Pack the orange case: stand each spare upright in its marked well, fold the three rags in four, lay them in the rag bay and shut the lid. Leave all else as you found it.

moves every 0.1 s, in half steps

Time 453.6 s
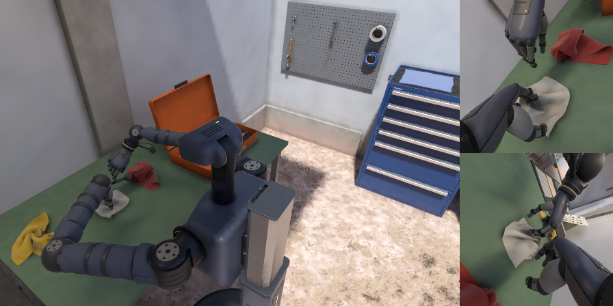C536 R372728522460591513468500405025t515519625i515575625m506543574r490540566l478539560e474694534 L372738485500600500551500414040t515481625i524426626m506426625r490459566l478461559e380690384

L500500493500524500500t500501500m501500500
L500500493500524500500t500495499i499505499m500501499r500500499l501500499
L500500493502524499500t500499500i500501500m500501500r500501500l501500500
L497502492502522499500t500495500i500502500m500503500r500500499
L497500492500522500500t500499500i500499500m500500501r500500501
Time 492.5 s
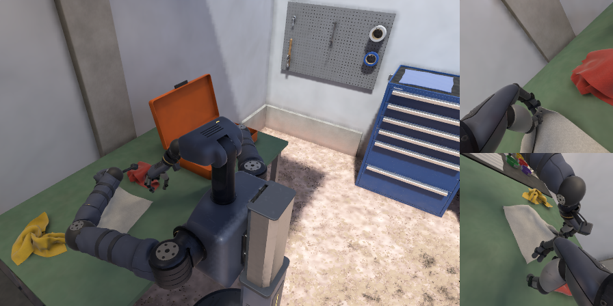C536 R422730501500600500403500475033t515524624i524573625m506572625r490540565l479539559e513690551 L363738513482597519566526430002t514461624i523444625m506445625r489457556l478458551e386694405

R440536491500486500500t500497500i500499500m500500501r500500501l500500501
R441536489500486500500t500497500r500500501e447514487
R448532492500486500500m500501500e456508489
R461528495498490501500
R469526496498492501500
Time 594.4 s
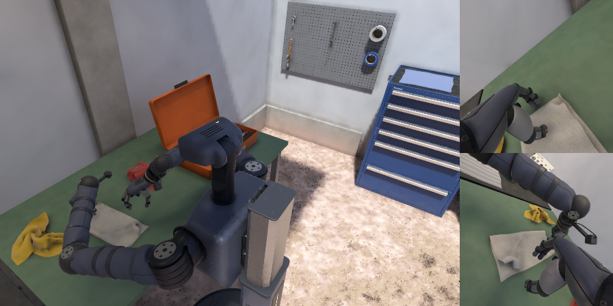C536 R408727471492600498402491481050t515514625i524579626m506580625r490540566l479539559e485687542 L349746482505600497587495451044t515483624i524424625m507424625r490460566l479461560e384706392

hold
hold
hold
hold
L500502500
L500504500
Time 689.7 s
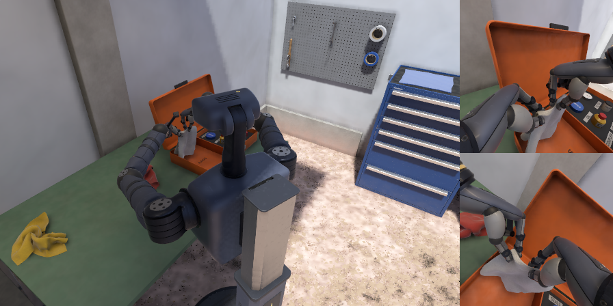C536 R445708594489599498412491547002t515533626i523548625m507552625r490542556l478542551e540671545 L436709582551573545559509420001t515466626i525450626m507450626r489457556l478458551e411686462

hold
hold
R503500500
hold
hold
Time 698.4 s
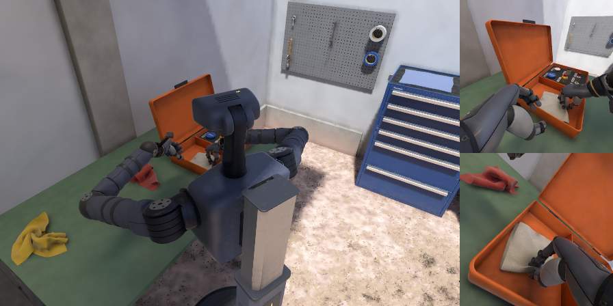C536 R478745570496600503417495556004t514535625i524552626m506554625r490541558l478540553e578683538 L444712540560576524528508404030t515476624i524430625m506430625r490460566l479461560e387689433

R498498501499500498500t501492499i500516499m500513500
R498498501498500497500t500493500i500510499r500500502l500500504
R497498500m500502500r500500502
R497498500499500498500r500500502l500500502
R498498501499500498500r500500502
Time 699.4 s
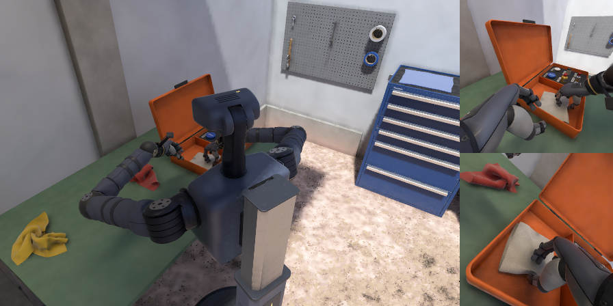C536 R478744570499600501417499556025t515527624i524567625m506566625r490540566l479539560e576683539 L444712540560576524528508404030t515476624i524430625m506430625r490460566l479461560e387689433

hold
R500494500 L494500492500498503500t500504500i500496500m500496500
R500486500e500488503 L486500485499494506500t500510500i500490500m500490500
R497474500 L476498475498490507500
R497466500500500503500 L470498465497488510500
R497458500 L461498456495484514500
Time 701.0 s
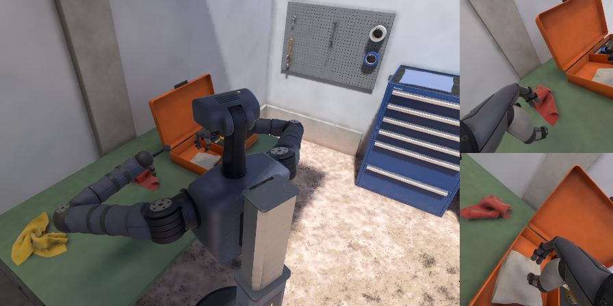C536 R466720567490599507418488555025t515527624i524567625m506566625r490540566l479539560e572677541 L414713511508596528558519421050t515486624i524421625m506421625r490460566l479461560e377681412

R447484477504500505500 L459506463492490519500
R438490475e447498513 L462506466493496513500
R434494473501500502500 L464508470493500510500
R432496471501500502500 L466508473495500509500
R434498473 L466510473493500508500
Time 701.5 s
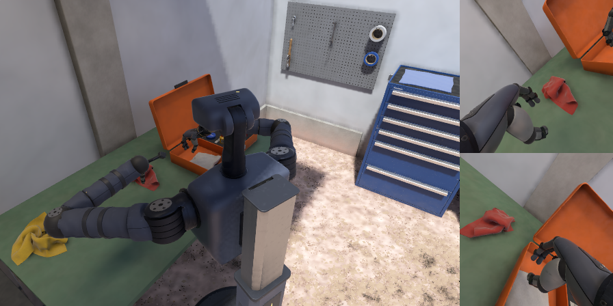C536 R450717560487599508418485555025t515527624i524567625m506566625r490540566l479539560e557678544 L403714502495597523559521422050t515486624i524421625m506421625r490460566l479461560e376678404

R439498476501500502500 L469508476493500508500
R446496479502500503500 L473506478493500508500
R455496481 L478504481495500506500
R465500484 L481504485496500505500
R474500490 L487502490498500504500
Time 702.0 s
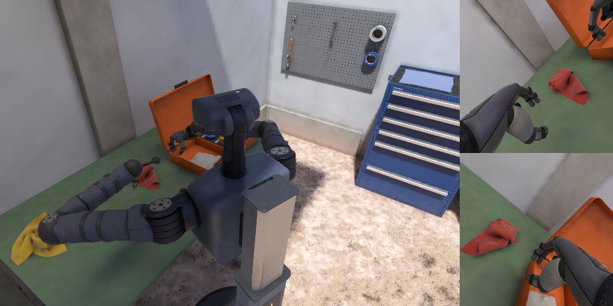C536 R436717555486599509418483555025t515527624i524567625m506566625r490540566l479539560e544679544 L396716496489598518558521421050t515486624i524421625m506421625r490460566l479461560e375677398

R482500493 L492502493
R492498496 L495500496
L499500498
hold
hold
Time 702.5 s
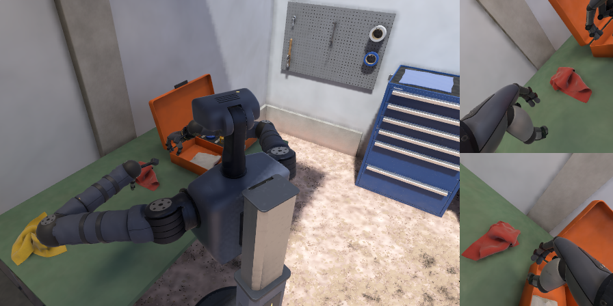C536 R434716554486599509418483555025t515527624i524567625m506566625r490540566l479539560e541680544 L395717495488598517558521421050t515486624i524421625m506421625r490460566l479461560e375677396

R500502497501502502500t500496500i500504500m500504500 L500500503501502502500t500494500i500504500m500504500
R498504494502504503500 L496502505504506502500t500493500m500505500
R496506488502508506500t500497500 L493504510507510502500i500505500m500505500
R495506481503512508500e496508498 L489504516508514504500i500504500m500504500
R495508476505516509500 L486506518511520504500t500498499i500501500m500501499
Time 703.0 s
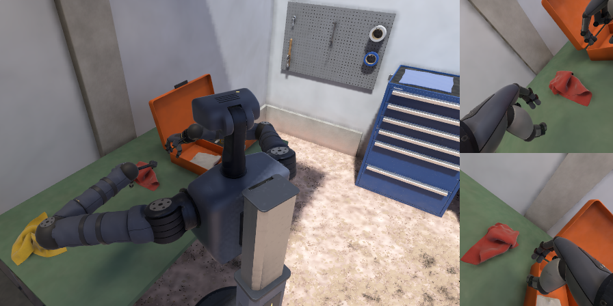C536 R433718551482598513423478560032t515523624i524571625m506570625r490540566l479539560e541681544 L393717499487596523550527418037t515479624i524427625m506427625r490460566l479461560e375678394

R493512475506518511500 L486508521514524505500t500493499i500502500m500503499r500499498l500500498
R491514472507520512500 L483508523515526506500t500499500i500500501m501500500r500499500l500500499
R490512470508520514500 L482508526518526507500t500497500i500502500m500502500r500500499
R491514469507520515500 L481508527518526507500t500503501i500501500m500500501r500500501l500500501
R491514469505520514500 L481508527518528507500
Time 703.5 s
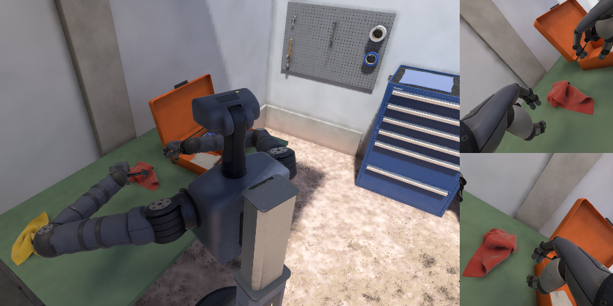C536 R430721544473594522439465571032t515523624i524571625m506570625r490540566l479539560e536689542 L388719506489591540527541413033t515476624i524428625m506428625r490460565l478461559e376680389

R491514472507522512500 L481508527518528507500t500503500
R490516470508522514500 L481510527516526505500
R488520469508522517500 L480510536517524502500e499500511
R488522471507524520500e462534476 L480512543518524501500
R488524474507524520500 L480512546518524501500
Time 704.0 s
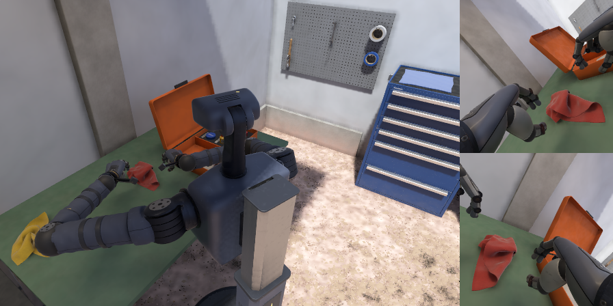C536 R427725536465587535462453579032t515523624i524571625m506570625r490540566l479539560e527698536 L383722516498583555505555417035t515478624i524428625m506428625r490460566l478461559e376680391

R488524474509524518500 L481512545517522499500
R486524473509524518500 L479512544516520498500
R486524473509524518500 L479512544516520498500
R486524475509524518500 L480512546517520499500
R487522477509522518500 L482512542516520498500
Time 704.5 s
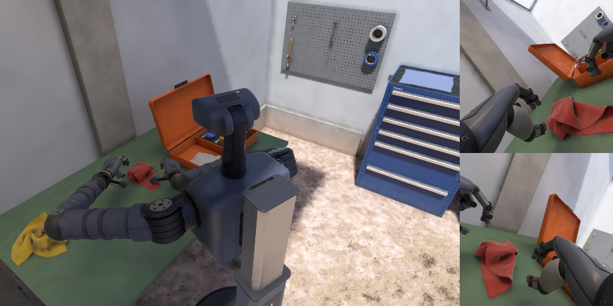C536 R423731530460577550489442581032t515523624i524571625m506570625r490540566l479539560e517708527 L378725529510574566491567426035t515478624i524428625m506428625r490460566l478461559e376680404

R489520479508518517500 L485510537514518499500
R491518482505516514500 L487508533512514499500
R492518486503514510500 L491512527509512498500
R491518489503512508500e477510477 L493514523507510500500
R492520493504508505500e483506481 L496518518506506501500
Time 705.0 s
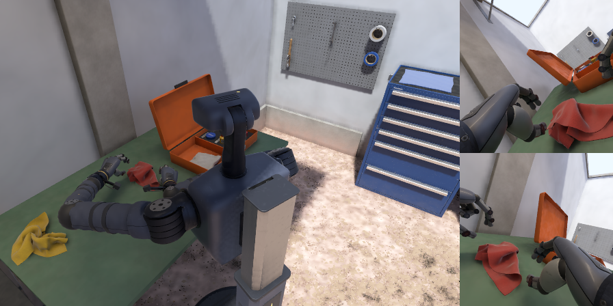C536 R421736526460570558506438578032t515523624i524571625m506570625r490540566l479539560e509714518 L376728537520568571483574435035t515478624i524428625m506428625r490460566l478461559e379683417

R492522499502504503500e489508486 L501520514503504500500
R492526503501502502500e494508489 L504522512
R492526503 L506524511
R492520503 L505520509
R495516504 L504516505
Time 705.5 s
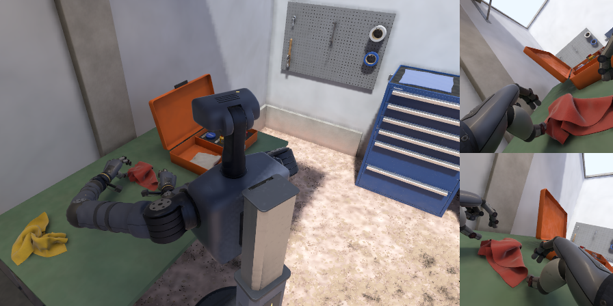C536 R418742527460569560507438578032t515523624i524571625m506570625r490540566l479539560e507716515 L376734539520567571482574435035t515478624i524428625m506428625r490460566l478461559e382687422

hold
R500502500 L501502502
hold
L500500500
R500500500498500501500
R498502501498500504500 L503502500
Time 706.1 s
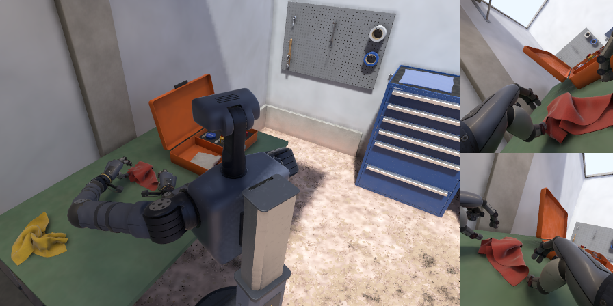C536 R418743527460570559508438578032t515523624i524571625m506570625r490540566l479539560e508716515 L377735540520567571482574435035t515478624i524428625m506428625r490460566l478461559e382688423

R498502504496500505500 L507504502
R498504507495500506500 L509508505
R499504508493500508500 L510510507501500502500
R497504510495498509500 L510510507
R495502509496498508500 L510508507
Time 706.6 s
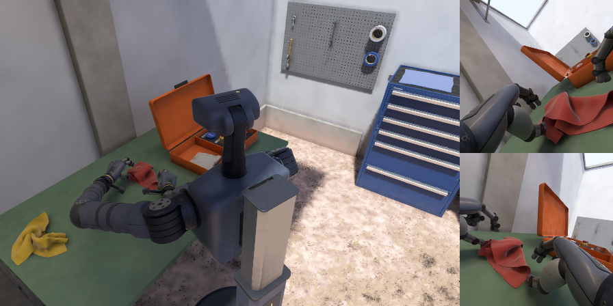C536 R417744529455569556511442581032t515523624i524571625m506570625r490540566l479539560e509717515 L379737541520567572481574436035t515478624i524428625m506428625r490460566l478461559e383690424

R495502509496500505500 L510504510
R494502512 L511502514
R493502513 L509502515
R493500513 L508502514
R493500513 L508500514
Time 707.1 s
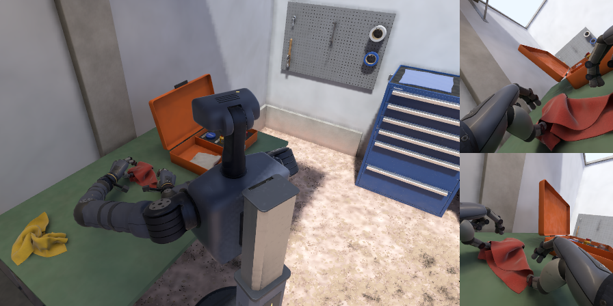C536 R415745532453569555512444582032t515523624i524571625m506570625r490540566l479539560e509717515 L381738544520567571481574436035t515478624i524428625m506428625r490460566l478461559e385691427

R493498513 L508500514
R493498510 L508500514
R495500509 L507500512
R496500505
L501498502
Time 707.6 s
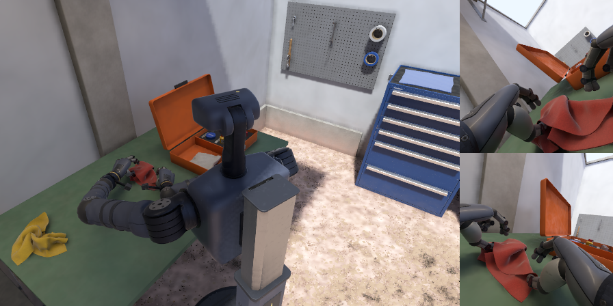C536 R414745535453569555512444582032t515523624i524571625m506570625r490540566l479539560e508716515 L383738548520567571481574436035t515478624i524428625m506428625r490460566l478461559e386691430

hold
hold
L500500500
Rt500504500i500497500m500496500
Rt500505500i500496500m500495500 L500498503
R500502500t500505500i500496500m500495500 L498496504500500497500
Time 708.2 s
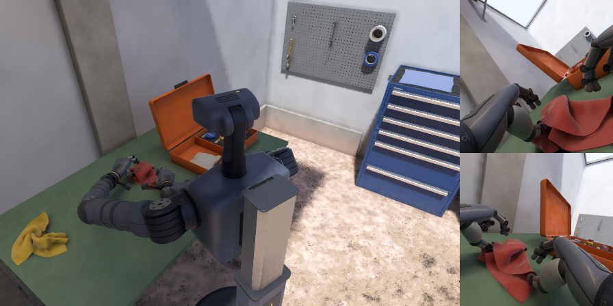C536 R414744535453569555512444582027t515526624i524568625m506567625r490540566l479539560e508716515 L383738548520567572481574436035t515478624i524428625m506428625r490460566l478461559e386691430

R499502498500500497500t500504500i500496500m500495500 L496492505
Rt500504500i500496500m500495500e494494502 L496494505500500500500
R497500500500500500500t500504500i500496500m500495500 L498494507
R497502500t500504500i500496500m500495500 L496494508
Rt500504500i500496500m500495500 L495494509
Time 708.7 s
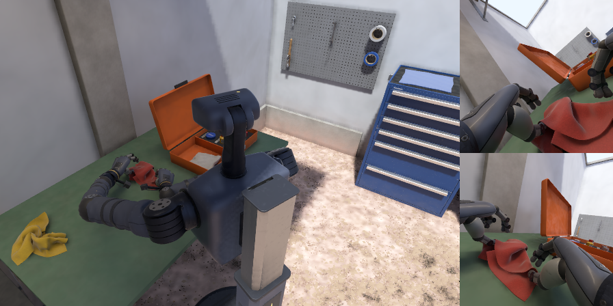C536 R413745535454570555512443582013t515532624i524562625m506559625r490540566l479539560e507715515 L382736549520567572482574436035t515478624i524428625m506428625r490460566l478461559e387691432

R499502498t500504500i500495500m500495500 L493494508
R499502498t500504500i500495500m500495500 L493496508
R499502498t500504500i500495500m500495500 L492496509
R500502497t500504500i500495500m500495500 L495496509
R499504496t500504500i500495500m500494500 L492496509
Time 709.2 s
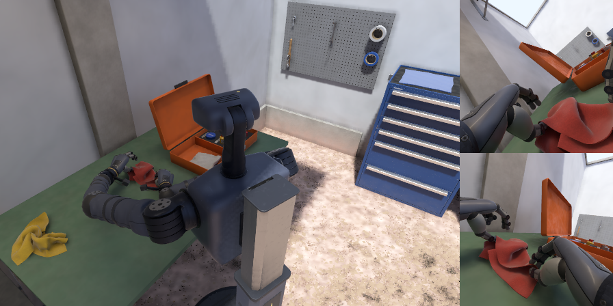C536 R413746534454570555512443582000t515538624i524554626m506552626r490540566l479539560e507716515 L380735552521567572482574436035t515478624i524428625m506428625r490460566l478461559e389690435

R499504496t500505500i500495500 L492498509
R499502496t500506500i500494499 L493498508
Rt500508499 L496498505
Rt500508498i499496499m499494497l500500499
Rt501513496i498495498m499491496r500500497l500500497
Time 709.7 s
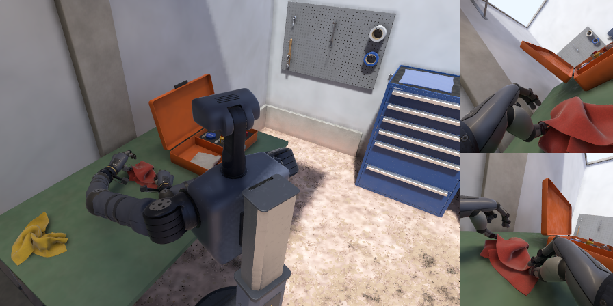C536 R413746533454570555512443582000t515539626i525550626m507551627r490540566l478539560e507716514 L379734553521567572482574436035t515478624i524428625m506428625r490460566l478461559e390690438

Rt501515495i497494498m499490495l501500497
Rr500500497l501501497
Rr500500497l501501498
Rl500500498
Rr500500497l500500498
Rr500500497l500500498
Rl500501498
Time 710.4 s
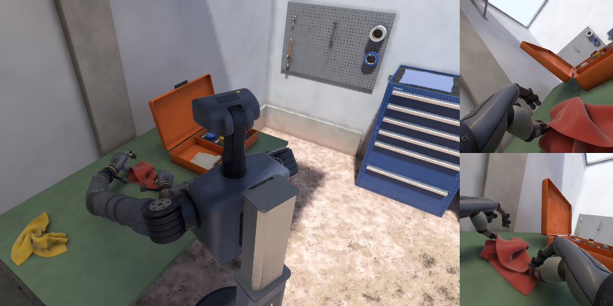C536 R413746533454570555512443582000t515539626i523549625m508550627r491540559l479540554e507716514 L379734553520567572482574436035t515478624i524428625m506428625r490460566l478461559e390690438

Rr500501497l500501498
Rl500501498
hold
Rr499501499l500501499
L500504503
Rr499502499 L500506503
L501508504
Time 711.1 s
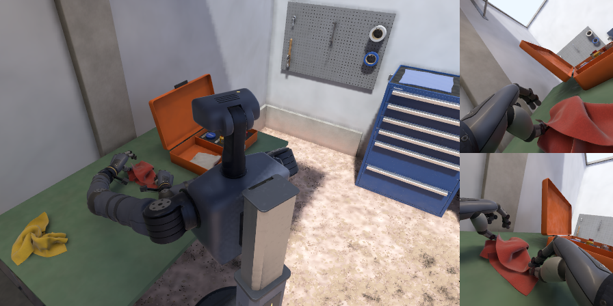C536 R413746533454570555512443582000t515539626i523549625m508550627r490543556l478542551e507716514 L379735554520567572482574436035t515478624i524428625m506428625r490460566l478461559e391691439

L500504507
L502502509
L503502508
L503502508
L503500508
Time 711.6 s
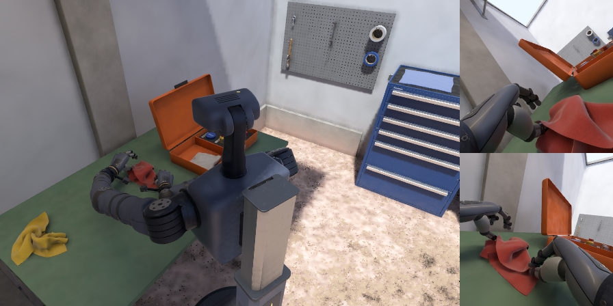C536 R413746533454570555512443582000t515539626i523549625m508550627r490543556l478542551e507716514 L379736556520567572482574436035t515478624i524428625m506428625r490460566l478461559e394692442

hold
hold
hold
L499502498t500495500i500505500m500505500
L498504497
L498504497i500505500m500505500
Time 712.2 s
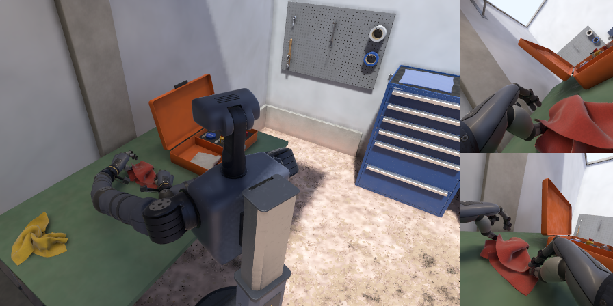C536 R413746533454570555512443582000t515539626i523549625m508550627r490543556l478542551e507716514 L379736556520567572482574436028t515475624i524432625m506432625r490460566l478461559e394692443

L499502496t500496500i500505500m500505500
L499502496i500505500m500505500
L499504496t500496500i500505500m500505500
L500504497t500496500i500505500m500505500
L500504497t500496500i500505500m500505500
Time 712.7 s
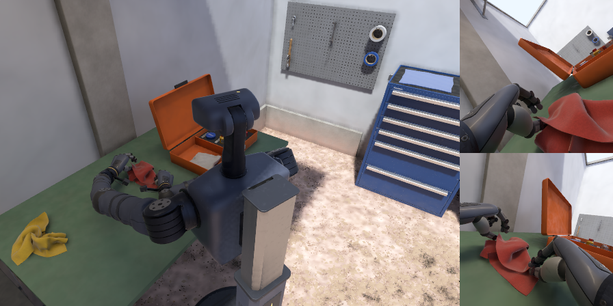C536 R413746533454570555512443582000t515539626i523549625m508550627r490543556l478542551e507716514 L379737555520567572482574436015t515469624i524439625m506439626r490460566l478461559e394692442

L499502496t500496500i500505500m500506500
L499502496t500496500i500505500m500506500
L499504496t500496500i500506500m500506500
Lt500496500i500506500m500506500
L498502497t500496500i500506499m500506499
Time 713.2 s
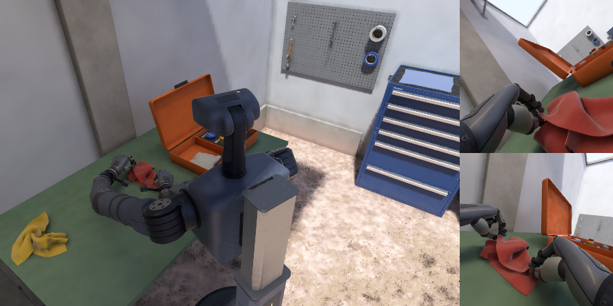C536 R413746533454570555512443582000t515539626i523549625m508550627r490543556l478542551e507716514 L379738554520567572482574436000t515464624i524448626m506449626r490460566l478461559e393693441

L499502496t500495500i500506498m500505499
Lt500494500
Lt500495498i499502499m500503498
Lt501489497i498504499m499507497r500500499l501500499
Lt501485495i497507498m499508496r500500497l501500497
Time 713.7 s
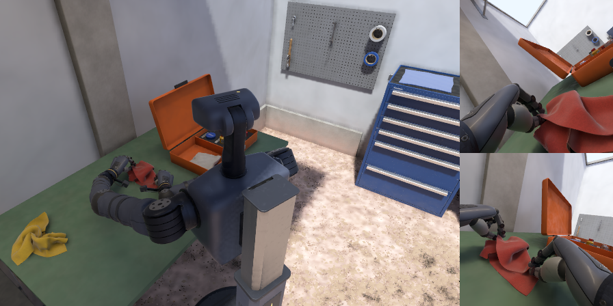C536 R413746533454570555512443582000t515539626i523549625m508550627r490543556l478542551e507716514 L378739554520567572482574436000t515464625i525450625m506450626r490460566l479461559e393693441

hold
Lr500500497l501500497
Lr500500497
Ll500500498
Lr500500497l500500498
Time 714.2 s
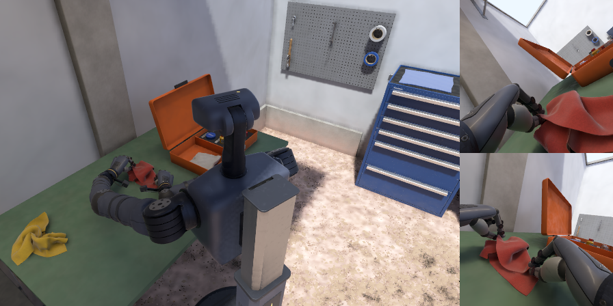C536 R413746533454570555512443582000t515539626i523549625m508550627r490543556l478542551e507716514 L378739554520567572482574436000t515463625i524451625m506451626r490460561l479461555e393693441

L500500500l500499498
Lr500499497l500499498
Ll500499498
Lr500499498
Lr500499499l500499499
Rt501513495i499495498m498493496 Lr500499499
Rt501504497i500504500m499502497r500499502l501498502 Lr500499499
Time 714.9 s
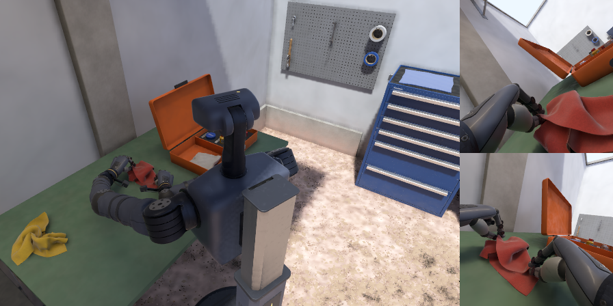C536 R413746533454570555512443582000t515539626i524549625m508550627r490543556l478542551e507716514 L378739554520567572482574436000t515463625i524451625m506451626r490458557l478459551e393693441

Rt501492499i501514501m499514499r500498507l501497504 Lr499499499
R501498502t500486499i500515500m499519499r500498506l501498507 Lr499499499
R502498503t500485500i500516500
R502498506r500500502
R502498506i500505500m499502500r500500502l500500502
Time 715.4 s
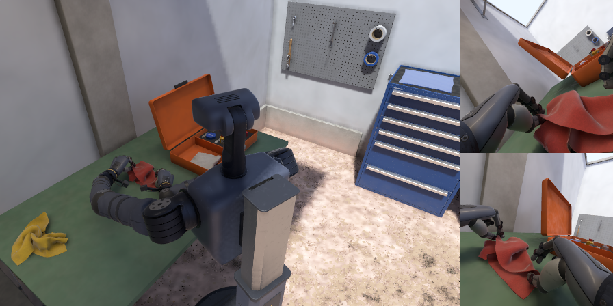C536 R413746534454570555512443582028t515526624i524568626m507570625r490541563l479539558e507716515 L378739554520567572482574436000t515463625i524451625m506451626r490457556l478459551e393693441

R502498506i500501500r500500502
R501498504r500500502
R501498504
R501496504
R502496506
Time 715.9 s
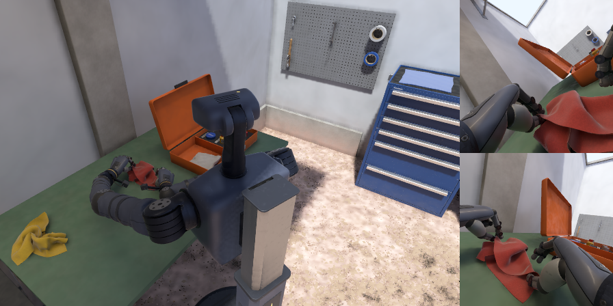C536 R413745535454570555512444582031t515524624i524570626m506570626r490541565l479539560e508716515 L378739554520567572482574436000t515463625i524451625m506451626r490457556l478459551e393693441

hold
hold
hold
L500488500498500501500
L502478499494500502500
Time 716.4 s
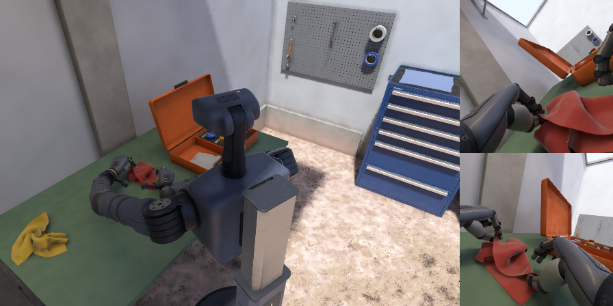C536 R413745536454570555512444582031t515524624i524570626m506570626r490541565l479539560e508715516 L378738554520567571482574435000t515463625i524451625m506451626r490457556l478459551e393692440

L504470495492498503500
L505468494491500502500
L505464496491500502500
L506464498491500502500
L509466495490500503500
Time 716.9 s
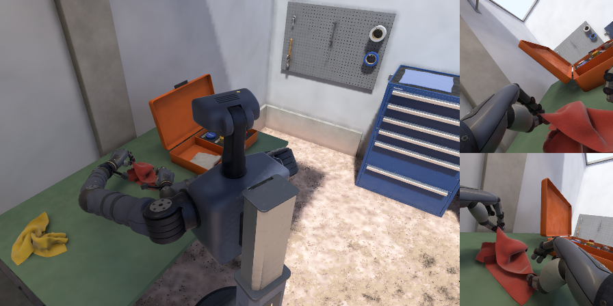C536 R413745536454570555512443582031t515524624i524570626m506570626r490541565l479539560e508715516 L379730553519573566481569430000t515463625i524451625m506451626r490457556l478459551e386683435

L509464495490500503500
L509464495490500503500
L509466495490500503500
L510466497488502504500
L509466495488502504500
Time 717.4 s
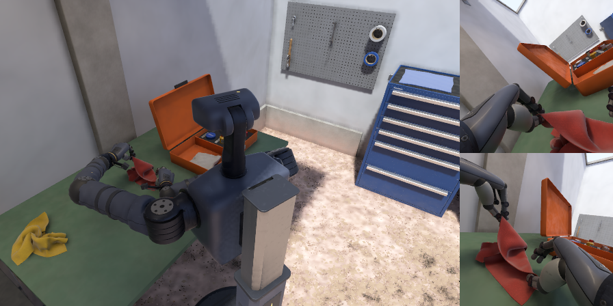C536 R413745536454570555512443582031t515524624i524570626m506570626r490541565l479539560e508715516 L382721551516579558478561424000t515463625i524451625m506451626r490457556l478459551e383671433

L510464497490500503500
L509466495490500503500
L508472497491500502500
L506480498494500502500
L504490499496500501500
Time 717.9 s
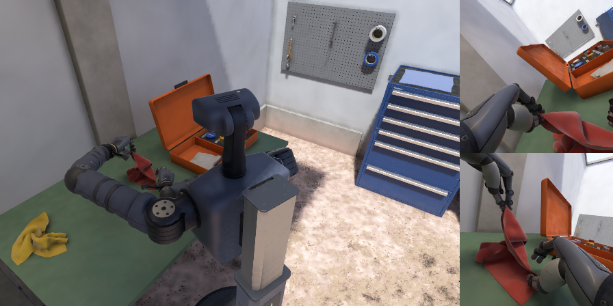C536 R413745536454570555512443582031t515524624i524570626m506570626r490541565l479539560e508715516 L384713550514584552477554419000t515463625i524451625m506451626r490457556l478459551e384659434

hold
hold
hold
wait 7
R500500503
R498500507
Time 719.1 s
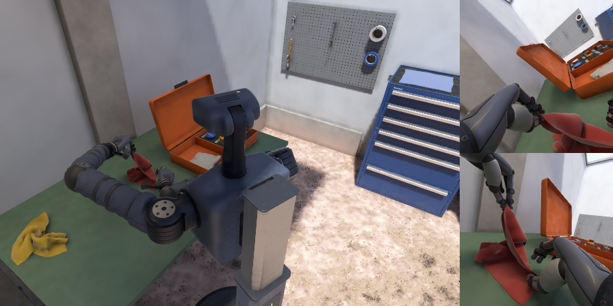C536 R413745536454570555512443582031t515524624i524570626m506570626r490541565l479539560e508715516 L384713550514585551477553418000t515463625i524451625m506451626r490457556l478459551e384658434

R496498508
R498498507
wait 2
R500500500
hold
Rt500504500i500495500m500495500
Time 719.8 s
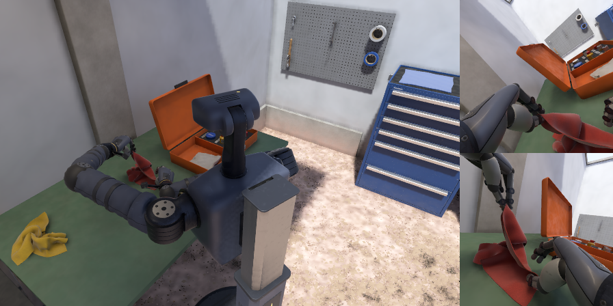C536 R413745537454570555512443582031t515524624i524569626m506570626r490541565l479539560e508715516 L384713550514585551477553418000t515463625i524451625m506451626r490457556l478459551e384658434

Ri500494500
R500502497501498502500t500504500i500494500m500494500
R499504496t500504500i500494500m500494500
R499504496500500500500i500494500m501494500
R499502496t499503501i500494500m501494500
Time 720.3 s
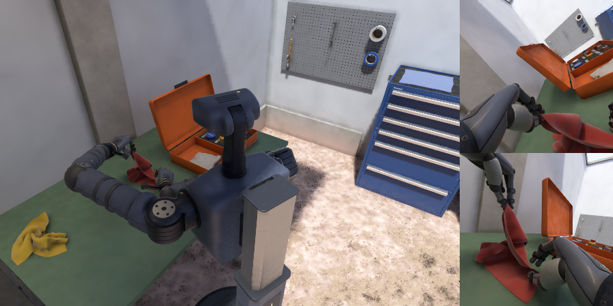C536 R412746536453569555512443582014t516530624i524559626m506560626r490541565l479539560e508715515 L384713550514585551477553418000t515463625i524451625m506451626r490457556l478459551e384658434

Rt499504500i500494499m500494499
R500502497t500505500i500494500m500494500
R499502496t500506500i500495500m500495500
R501502494t500505500i500494500m500495500
Rt500505500i500494499m500494500
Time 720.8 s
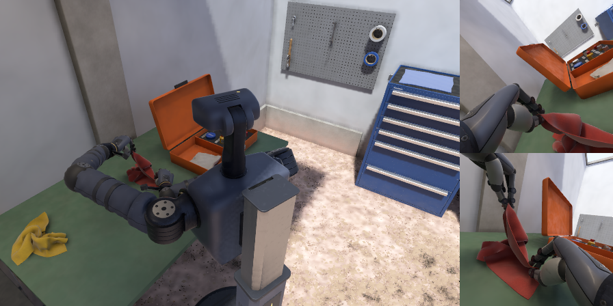C536 R412746535453569555512443582000t515537625i524551626m507551626r490541565l479539560e507716515 L384713550514585551477553418000t515463625i524451625m506451626r490457556l478459551e384658434

R500502497t500506500m500494500
R499502496t500507500
Ri499497499m499497498
Rt500510497i498495498m499494497l500500499
Rt501515495i497493498m499492496r500500497l500500497
Rt501515494i497493497m499491495l501500497
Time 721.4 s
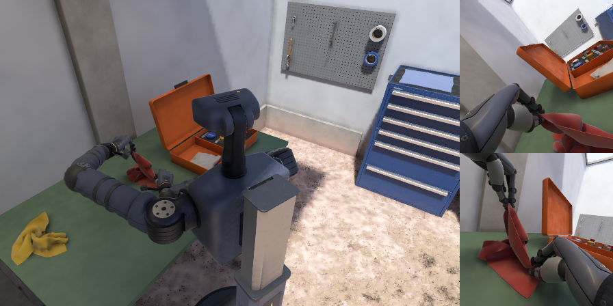C536 R412746535453569555512443582000t515538626i525549625m507550627r490541565l478539558e507716514 L384713550514585551477553418000t515463625i524451625m506451626r490457556l478459551e384658434

Rr500500497
Rr500500497l501501498
R500500500l501501498
Rr500500497l500500498 L500498500
R503492500500500497500l500500498 L500496500
R507482500500500493500r500501497l500500498 L499492498498500501500
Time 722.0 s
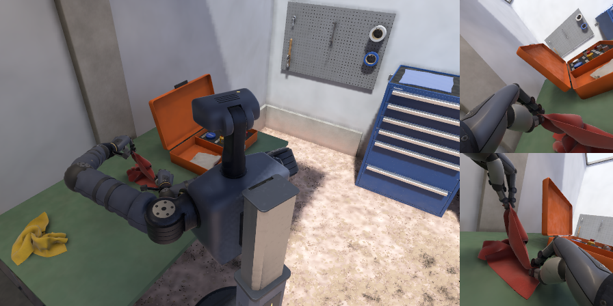C536 R412746535454570555511443582000t515536626i524546624m507549626r490541559l479540554e507716515 L384713550514585551477553418000t515463625i524451625m506451626r490457556l478459551e384658434

R512470499497500487500l500501498e502480519 L498488497496500501500
R516460498497500482500r500501498l500501498 L499484496494500502500
R518450497497498480500r500501498 L499480496492500503500
R519446498496498478500l500501499 L498480494492500503500
R518444501493500480500r500501499 L495476494491500502500
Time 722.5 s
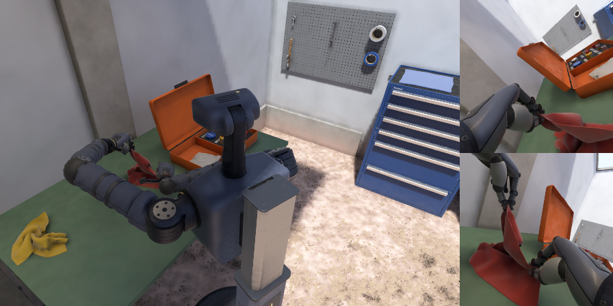C536 R417735534465578552501445583000t514537626i524546624m507549626r490542556l478541551e508710520 L383709549513588546476548416000t515463625i524451625m506451626r490457556l478459551e385651434

R518444501488500484500e500470523 L497474492491498502500
R518444501485500487500e500468523 L498472491490498503500
R518442504483502488500e499470518 L501472492490498503500
R519444505481502489500e499472516 L501470492490498503500
R518444504483502491500 L498472491490498503500e510468497
